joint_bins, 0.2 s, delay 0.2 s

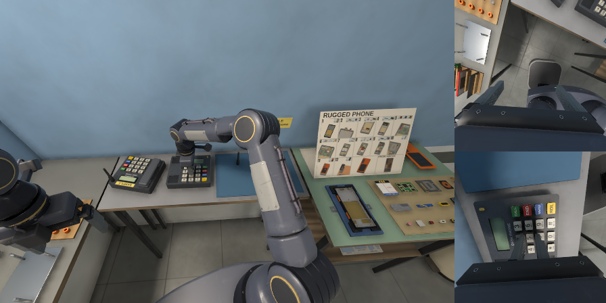R joints -9 59 12 68 -34 64 142, 582 -60 55, 0 0 -100, -95 31 0, 20. L joints -31 -10 -13 112 -21 85 21, 300 232 289, 0 0 -100, 0 -100 0, 110. Torso joints 537. Base. Camera 48 -28 702, 65 -25 -72, -35 -94 0

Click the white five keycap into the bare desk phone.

128 127 128 127 129 130 127 46 128 128 128 128 128 128 128 255 128 128 128 128
